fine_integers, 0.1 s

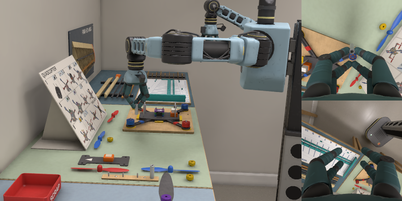R 326 -423 254, 0 0 -100, -70 71 0, 42, tips 19 -29 131, 19 29 131, -19 29 131, -19 -29 131. L 496 191 117, 0 1 -100, 80 60 1, 7, tips 18 12 130, 19 -11 130, -19 -6 129, -19 7 128. Base. Camera 9 1534 509, 29 -92 -26, -95 -31 2
32572,-42302,25415,-11908,29054,-48,4195,1858,-2915,13060,1857,2899,13136,-1857,2900,13136,-1857,-2895,13137,49556,19059,11713,-14044,-28028,-179,656,1827,1197,13043,1857,-1078,13036,-1857,-560,12869,-1857,664,12841,0,0,0

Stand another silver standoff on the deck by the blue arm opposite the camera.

32565,-42351,25409,-11906,29046,-11,4200,1858,-2990,13116,1857,2935,13141,-1857,2935,13141,-1857,-2932,13142,50498,10515,12564,-16826,-26551,-53,0,1827,438,12759,1857,58,12555,-1857,46,12590,-1857,132,12569,21,8,0
